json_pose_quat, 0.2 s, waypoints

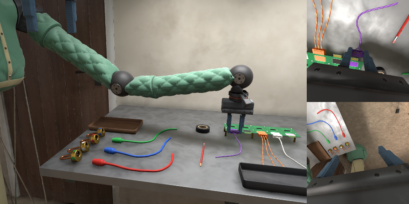R 618 -175 423, 0 0 -100, 0 -100 0, 110. L 1028 286 59, 0 1 -100, -99 -13 0, 32. Camera 1017 -617 401, -33 91 -26, 94 34 1
{"right": {"position": [0.618, -0.175, 0.423], "rotation": [0.001, -1.000, 0.000, 0.001], "gripper": 0.110}, "left": {"position": [1.028, 0.286, 0.059], "rotation": [0.003, -0.751, 0.661, 0.002], "gripper": 0.032}}

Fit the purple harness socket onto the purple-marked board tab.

{"right": {"rotation": [0.000, -1.000, 0.000, 0.000]}, "left": {"position": [1.029, 0.288, 0.057], "rotation": [0.003, -0.751, 0.660, 0.002], "gripper": 0.000}}
